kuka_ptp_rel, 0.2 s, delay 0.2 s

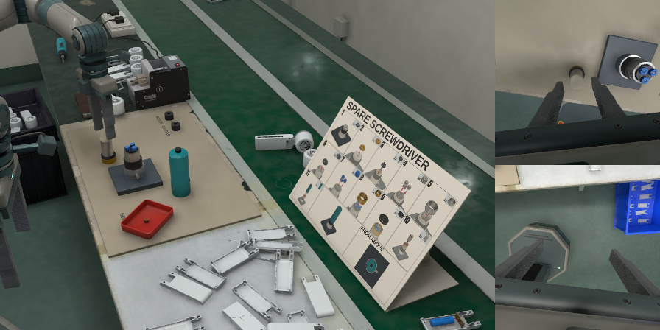R joints 100 64 -76 134 110 -103 73, 409 -308 237, 0 0 -100, 0 -100 0, 128. L joints 94 56 -95 118 91 -88 93, 527 297 108, 0 0 -100, 52 -86 0, 54. Torso joints 598. Base. Camera 651 -1083 897, 16 81 -56, 98 -19 0

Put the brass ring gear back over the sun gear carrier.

L: PTP_REL {A1 -2.20, A2 0.02, A3 -0.83, A4 -0.13, A5 -2.31, A6 1.79, A7 -0.05}
